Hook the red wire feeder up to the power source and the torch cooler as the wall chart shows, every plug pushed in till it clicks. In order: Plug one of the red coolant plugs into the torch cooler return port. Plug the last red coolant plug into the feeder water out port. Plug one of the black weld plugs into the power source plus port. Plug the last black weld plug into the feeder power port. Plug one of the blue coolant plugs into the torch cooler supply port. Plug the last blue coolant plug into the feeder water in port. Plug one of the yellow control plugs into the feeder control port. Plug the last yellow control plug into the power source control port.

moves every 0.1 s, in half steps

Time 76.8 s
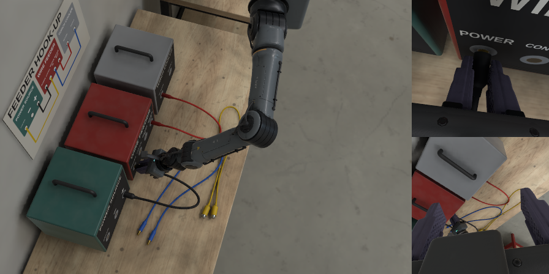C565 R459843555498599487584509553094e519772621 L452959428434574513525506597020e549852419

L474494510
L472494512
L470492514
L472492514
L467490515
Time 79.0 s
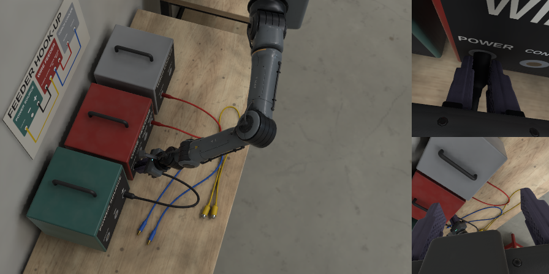C565 R459843555497599487584509553094e519772621 L451960428436575512525506597020e549852419

hold
hold
L502500498500500500515
L502500498500500500514
hold
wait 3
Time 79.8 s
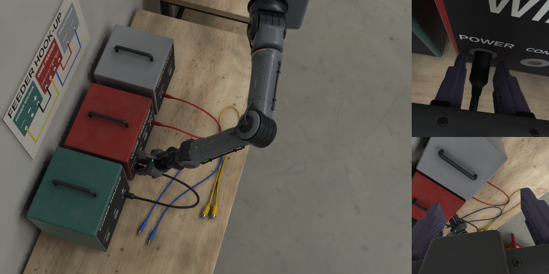C565 R459843555497599487584509553094e519772621 L451960428436575512525506597034e549852419

L502498500
L510490498
L521480493
L530472486502496502500
L536468473504492503524
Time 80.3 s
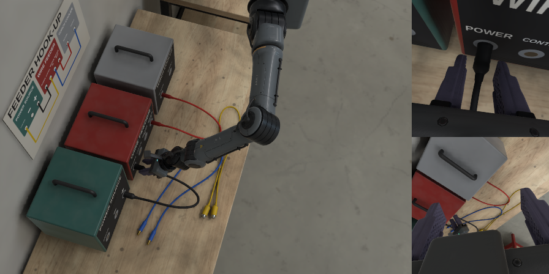C565 R459843555497599487584509553094e519772621 L457954425434575511523505597034e550845418

L542472450504484503500
L541480427505476505500
L536494408507468507500
L521502398507460509500
L503504399505454509500
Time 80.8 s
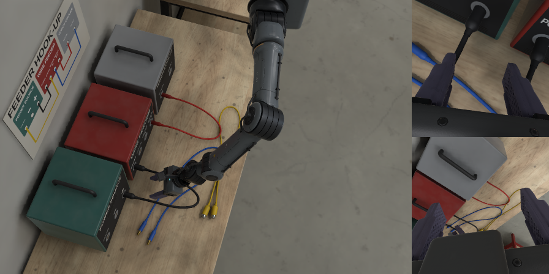C565 R459843555497599487584509553094e519772621 L466951402429571495493500600058e552837418

L488508405501454506500
L475514413499454504500
L469520426499458504500
L472528441498466502500
L478530456498474500500
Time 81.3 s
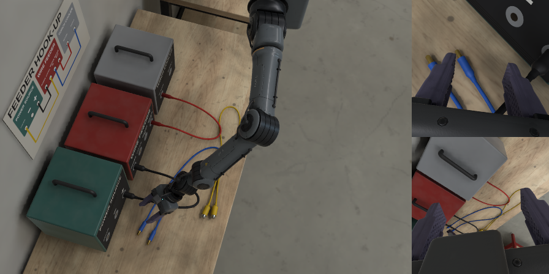C565 R459843555497599487584509553094e519772621 L459957381434568469457500590058e550849419

L486526474500482500500
L492518487500490500500
L497510495498496500500
hold
hold
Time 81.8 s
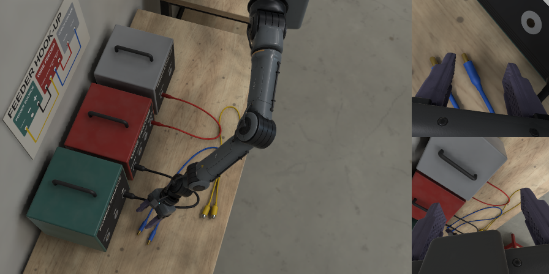C565 R459843555497599487584509553094e519772621 L458960379436568464451500587058e549855419

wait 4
L498498500
hold
L500500500
hold
L500502500500500500496
L498510498
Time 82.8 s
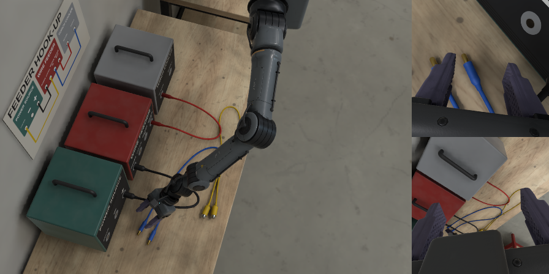C565 R459843555497599487584509553094e519772621 L457960379436568464451500587058e549855419

L499520496500502500500
L495536493500506500500
L491550491500506500500
L487550492
L485542492500502502500
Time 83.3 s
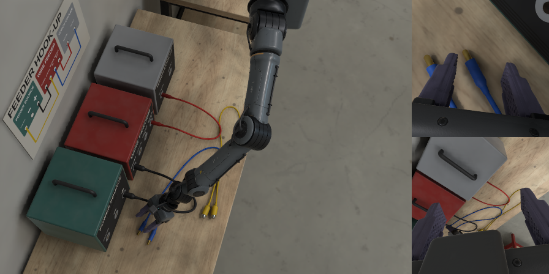C565 R459843555497599487584509553094e519772621 L456969377435568466454500589054e546867422

L487530492
L491520495
L494510497
hold
L500502500
L500502500498500500460
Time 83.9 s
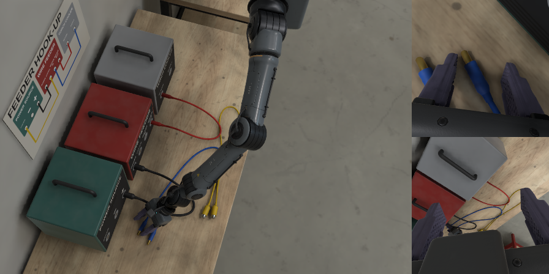C565 R459843555497599487584509553094e519772621 L454975375434568467455500589054e544873425

L500502500498500500460
L500502500500500500460
hold
hold
L500502500498498500460
hold
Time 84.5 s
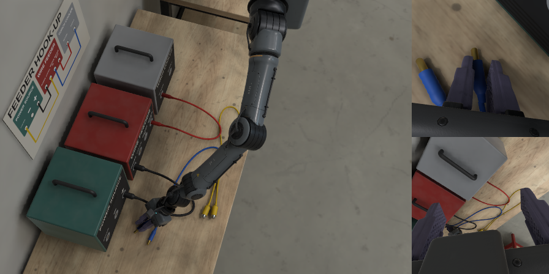C565 R459843555497599487584509553094e519772621 L453975375434568467455500589016e544873425

L500504502500500500500
hold
hold
hold
hold
L508498503
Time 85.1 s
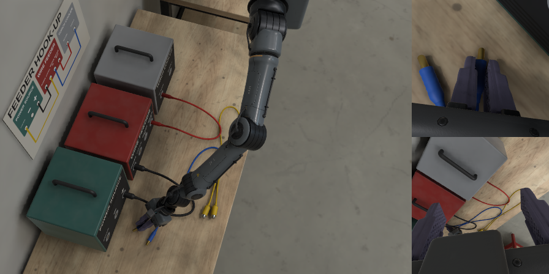C565 R459843555497599487584509553094e519772621 L454975375434568467455500589014e544873425

L519492505
L538478506
L553466508
L565456510
L573452511
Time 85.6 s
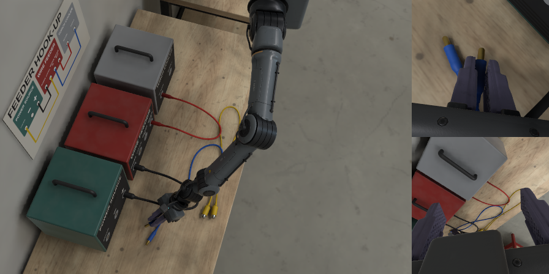C565 R459843555497599487584509553094e519772621 L465968377434568466454500589014e550858420

L577448512
L579448514
L583454515501504496500
L588462517501510494500
L596472521502518488500
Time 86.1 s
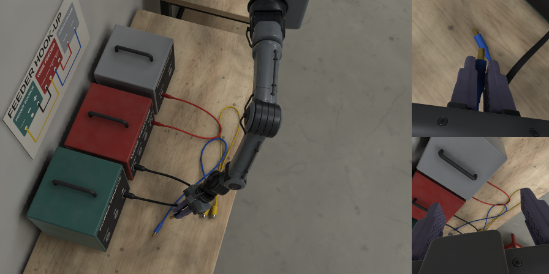C565 R459843555497599487584509553094e519772621 L491953382435570470459501591014e551834419

L601482527502524484500
L593490542500526484500e499458508
L576496558500526484500e501470506
L547500580501524490500
L520500598503520496500
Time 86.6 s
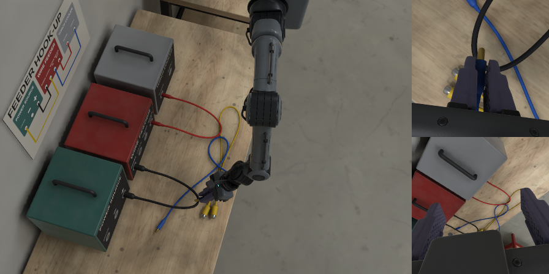C565 R459843555497599487584509553094e519772621 L510951396440578484480505598014e551823421

L499500613504516503500
L488500620505514505500
L485502623505512505500
L483502623505512505500
L483500623507512505500
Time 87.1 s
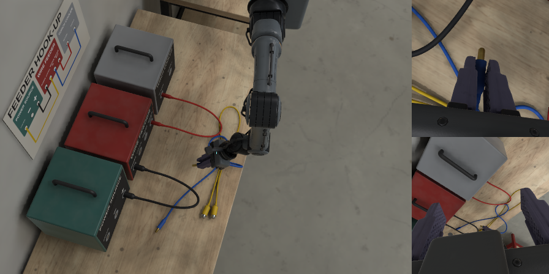C565 R459843555497599487584509553094e519772621 L507951432435576496494500600014e550824421

L485500623507512505500
L485500623505514505500
L485500623505514505500
L485500623505512505500
L485500623505512505500
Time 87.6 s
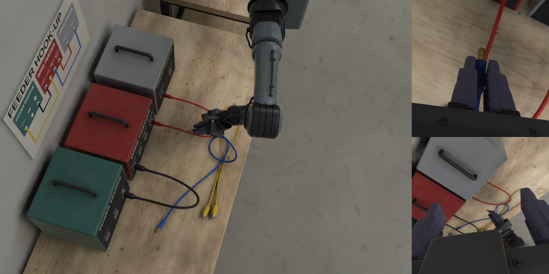C565 R459843555497599487584509553094e519772621 L504951463432573507505496600014e552837418

L485500623507512505500
L487500624508512503500
L487500624506512503500
L487500624505512505500
L486500621507512505500
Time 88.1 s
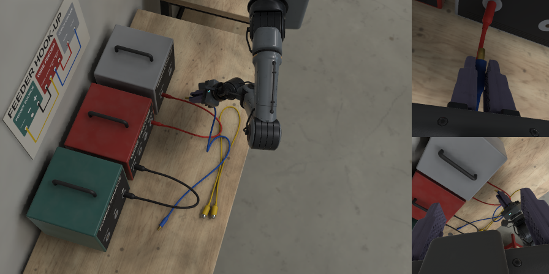C565 R459843555497599487584509553094e519772621 L499951502431570520519490598014e556863420

L486500619508512503500
L484504609506510501500
L480508594504508501500
L473514571504506503500
L469522546504504503500
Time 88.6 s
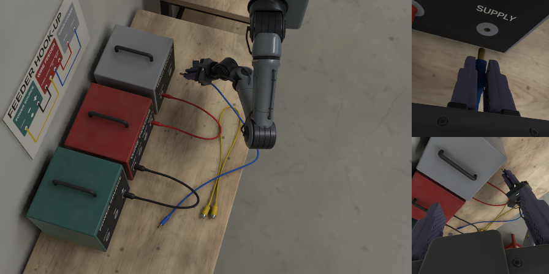C565 R459843555497599487584509553094e519772621 L493954527431567529527486595014e557890432

L468524525
L470522514
L479516507
L488510502
L494506499
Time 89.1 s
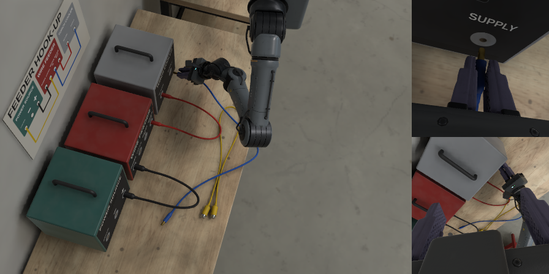C565 R459843555497599487584509553094e519772621 L487959530431567529527486595014e553895436

hold
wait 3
L502500500
hold
hold
hold
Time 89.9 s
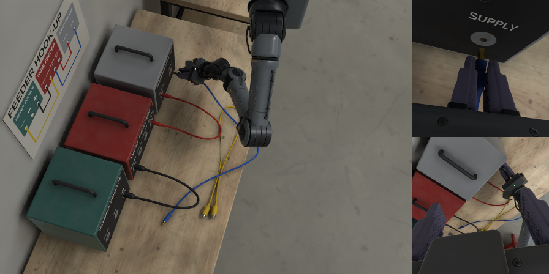C565 R459843555497599487584509553094e519772621 L487959530431567529527486595014e553895436

L498498500500502498500
L494496501498504498500
L492496501498504500500
L491496503500504500500
L490498502
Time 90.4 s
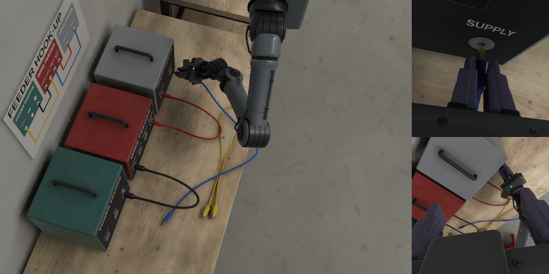C565 R459843555497599487584509553094e519772621 L485958530433567531530486594014e551893435

L488500502
L490500502
L490500502
L490500502
L489498504
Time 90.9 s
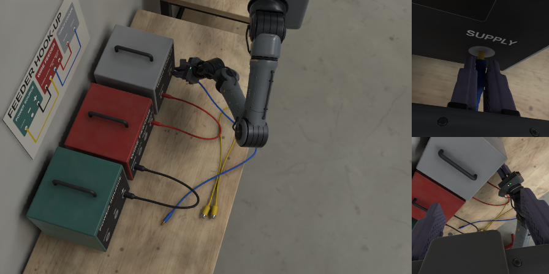C565 R459843555497599487584509553094e519772621 L483958531433568531530486594014e550894435

L487498504
L485496506e488500502
L483496506
L483496506
L483496506
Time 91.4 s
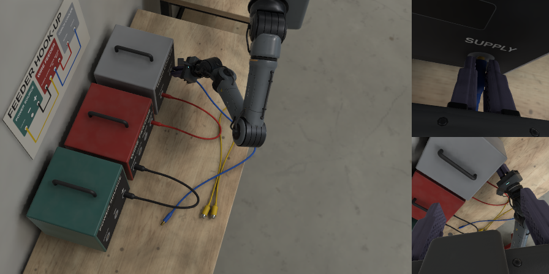C565 R459843555498599487584509553094e519772621 L481958531434569531530486594014e548894436

L479494507
L476494509
L472494510
L468494509
L466492511
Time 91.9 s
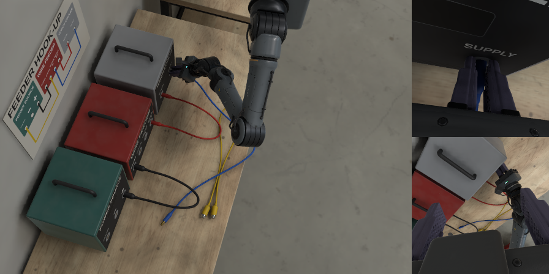C565 R459843555498599487584509553094e519772621 L479958532435570530530487594014e546894436

L468492511
L464490513
L460490512
L491498505500500500500
hold
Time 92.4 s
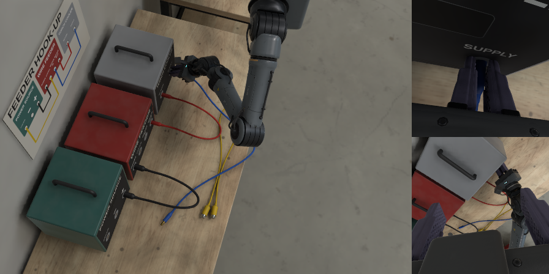C565 R459843555497599487584509553094e519773621 L479958532436571529529487595014e546894436

hold
hold
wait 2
L491500505
L495500503
hold
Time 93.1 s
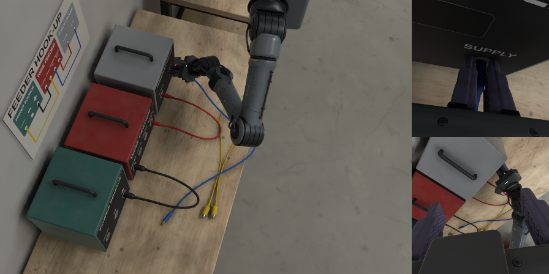C565 R459843555497599487584509553094e519772621 L479958532436571530529487595014e546894436

hold
L500500502
L506500501
L506500499
hold
hold
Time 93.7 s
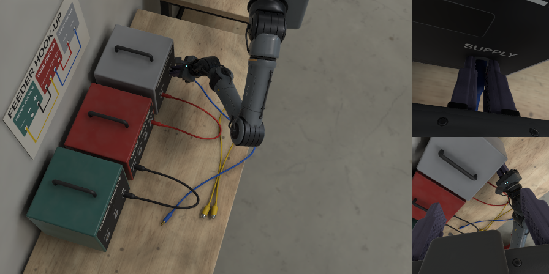C565 R459843555497599487584509553094e519772621 L479958532435570530530487595014e547894436

L502500500
hold
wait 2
L502500498500500500514
hold
hold
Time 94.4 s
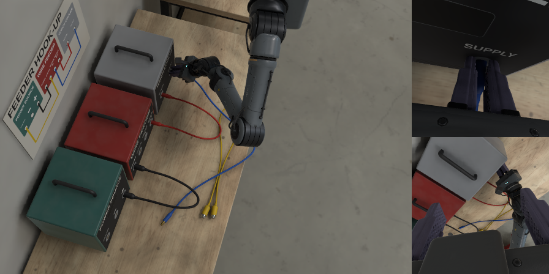C565 R459843555497599487584509553094e519772621 L479958532435570530530487595014e547894436

hold
hold
hold
L502498500
L511492496
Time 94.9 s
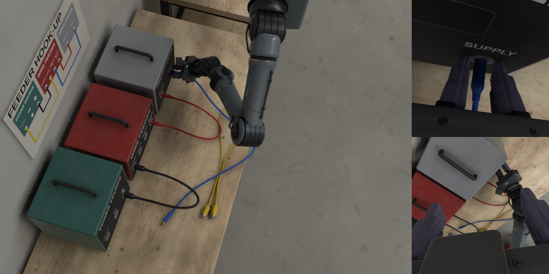C565 R459843555497599487584509553094e519772621 L480958532435570530530487595028e547893436

L520482489
L527470480502498502500
L526464463502494502500
L521464440503490505500
L509468416507486507500
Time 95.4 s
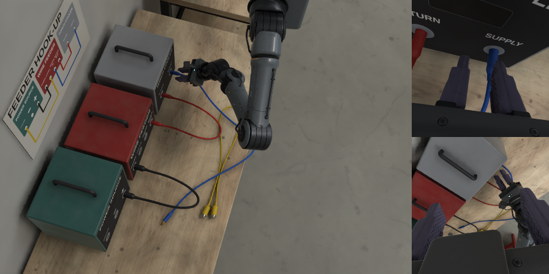C565 R459843555497599487584509553094e519772621 L487949521432568528525485596028e551884429

L498476394509480509500
L487482383508476511500
L484484378508474513500
L482484376508474513500
L485486374508474513500
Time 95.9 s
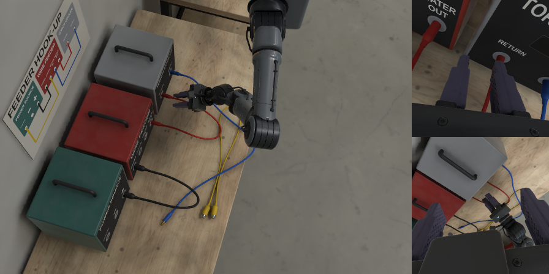C565 R459843555497599487584509553094e519772621 L484945491421558517506479598028e554859420

L485486374506474513500
L485486374506474513500
L485484374506472515500
L485484374504472515500
L489490375502472510500
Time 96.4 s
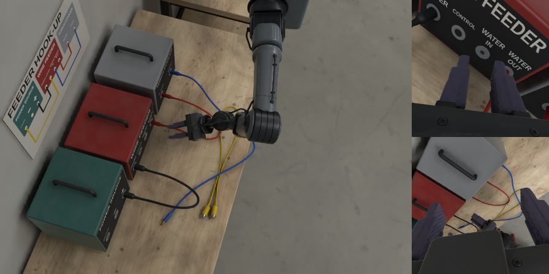C565 R459843555497599487584509553094e519772621 L479940452411546497483472595028e553845418

L491496373499470506500
L493504374496468499500
L496518376494466489500
L502528377491464480500
L506536378492462472500
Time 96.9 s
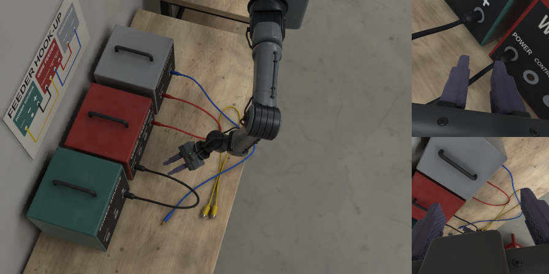C565 R459843555497599487584509553094e519772621 L479944417421552468452480585028e552838418

L510542382495462469500
L511546388497462467500
L511548401499464469500
L512548423500470476500
L510544447501478482500
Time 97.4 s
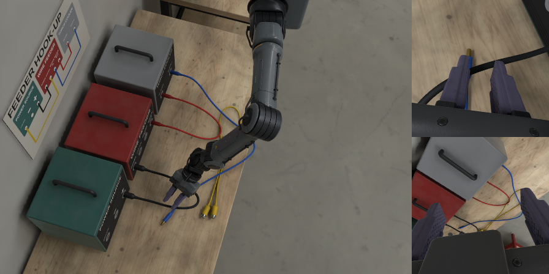C565 R459843555497599487584509553094e519772621 L481956390450567446425497566028e551838418

L506536471502488488500
L502522484501494494500
L501510494
hold
hold
